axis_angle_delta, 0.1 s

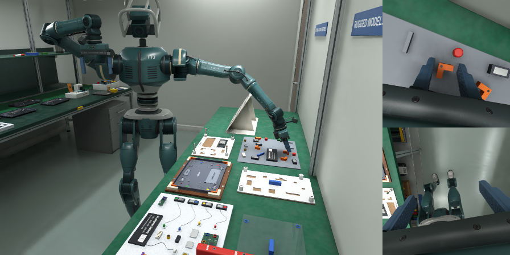R 392 -141 465, 0 0 -100, 0 -100 0, 110. L 243 813 38, 5 40 -92, 99 -10 0, 40. Base. Camera 1614 321 616, -95 -3 -32, -3 100 0

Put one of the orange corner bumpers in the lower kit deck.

right position: 0.0 0.0 0.0
left position: 0.0 0.1 -0.7; rotation: 0.07 1.00 -0.02 0.6
base: 0.0 0.0 0.0
